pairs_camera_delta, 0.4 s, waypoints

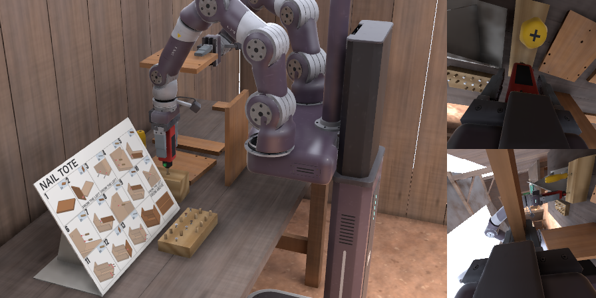R -76 -291 1974, -37 40 -84, 1 90 43, 20. L -163 -4 1782, 0 91 42, 33 -40 86, 69. Base. Camera 1663, 0 -91 -42

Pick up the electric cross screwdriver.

R: position x=+0 y=-1 z=-1 rotation rx=-0.2 ry=-0.2 rz=+0.4 grip=-20 | L: position x=+0 y=+0 z=+0 rotation rx=-0.2 ry=+0.0 rz=+0.0 grip=-33 | base forward=+0 left=+0 turn_left=+0.0
